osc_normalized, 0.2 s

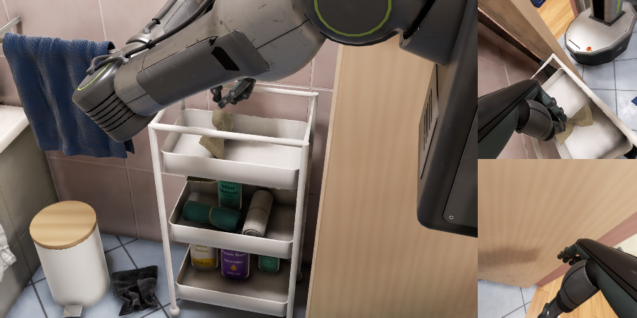R 447 -407 678, 0 0 -100, 100 0 0, 114, tips 18 -13 147, 25 124 148, 5 125 149, -15 125 145, -33 123 122. L 502 546 673, 11 34 -93, -1 94 34, 0, tips 18 -44 149, 29 -58 149, 8 -62 149, -12 -51 67, -26 -49 60. Camera -431 242 1254, 76 22 -61, 28 -96 0

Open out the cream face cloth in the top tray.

[-0.001, -0.002, -0.001, 0.000, 0.000, 0.000, -1.00, 0.000, 0.000, 0.000, 0.000, 0.000, 0.000, 0.000, 0.000, 0.000, 0.000, 0.000, 0.000, 0.000, 0.000, 0.000, 0.017, -0.135, -0.133, -0.011, 0.006, 0.029, 1.00, 0.000, 0.000, 0.000, 0.000, 0.000, 0.000, 0.000, 0.000, 0.000, 0.000, 0.000, 0.000, 0.000, 0.000, 0.000]
